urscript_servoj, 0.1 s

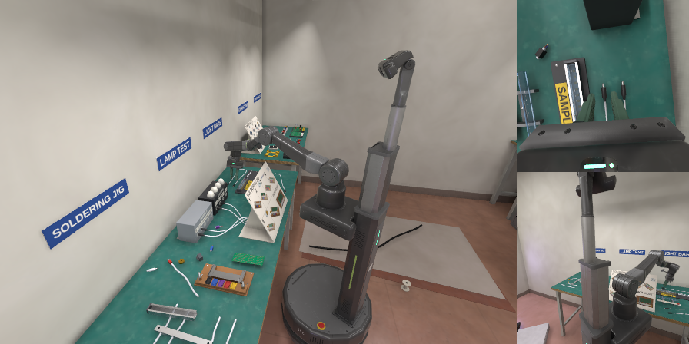R joints -4 82 23 17 82 -116, 783 55 848, -14 28 -95, 89 45 0, 29. Torso joints 528. Base. Camera -454 1100 1666, 62 -65 -43, -73 -69 -1
servoj([-0.0747, 1.4227, 0.4065, 0.2923, 1.4366, -2.0172])
rq_move(189)
set_torso([0.528])
set_base([0.000, 0.000, 0.0000])

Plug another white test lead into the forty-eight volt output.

servoj([-0.0759, 1.4355, 0.3988, 0.2926, 1.4315, -2.0161])
set_base([0.000, 0.000, 0.0001])
